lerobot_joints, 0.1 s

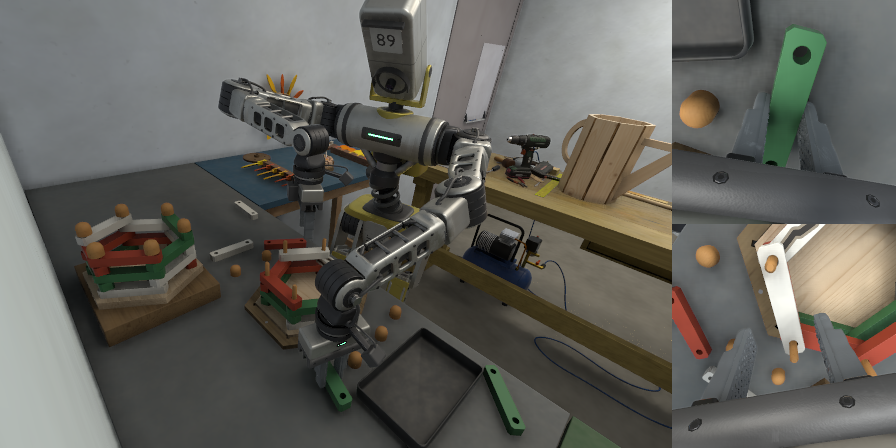R joints 104 21 -100 104 -78 83 -56, 393 -33 160, 0 0 -100, 69 72 0, 50. L joints 86 15 -110 40 104 -74 -95, 603 184 25, 0 0 -100, 87 -49 0, 24. Torso joints 432. Base. Camera 956 367 553, -76 -43 -48, -53 84 9
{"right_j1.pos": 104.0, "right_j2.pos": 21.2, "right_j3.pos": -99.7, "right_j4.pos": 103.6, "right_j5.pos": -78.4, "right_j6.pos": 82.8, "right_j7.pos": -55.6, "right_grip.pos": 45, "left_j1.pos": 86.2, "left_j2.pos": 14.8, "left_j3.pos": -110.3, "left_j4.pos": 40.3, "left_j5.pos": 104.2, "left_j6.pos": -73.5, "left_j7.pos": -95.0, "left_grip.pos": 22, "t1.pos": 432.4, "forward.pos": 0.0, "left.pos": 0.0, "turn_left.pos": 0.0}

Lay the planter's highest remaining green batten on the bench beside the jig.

{"right_j1.pos": 103.9, "right_j2.pos": 21.2, "right_j3.pos": -99.7, "right_j4.pos": 103.6, "right_j5.pos": -78.4, "right_j6.pos": 82.8, "right_j7.pos": -55.6, "right_grip.pos": 45, "left_j1.pos": 85.0, "left_j2.pos": 14.2, "left_j3.pos": -110.1, "left_j4.pos": 38.9, "left_j5.pos": 103.8, "left_j6.pos": -72.8, "left_j7.pos": -95.6, "left_grip.pos": 45, "t1.pos": 432.4, "forward.pos": -0.1, "left.pos": 0.0, "turn_left.pos": 0.0}
